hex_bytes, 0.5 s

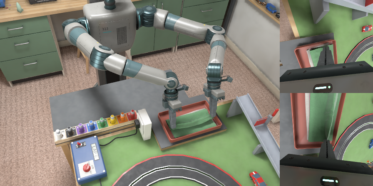R 187 1068 726, 12 93 -36, 30 -38 -88, 2. L 411 1071 803, 11 93 -35, 30 -37 -88, 2. Camera 1130, 1 75 66, 100 -1 0

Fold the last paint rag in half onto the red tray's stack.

7FE808820800800800FE37FC80B81E800800800FE3
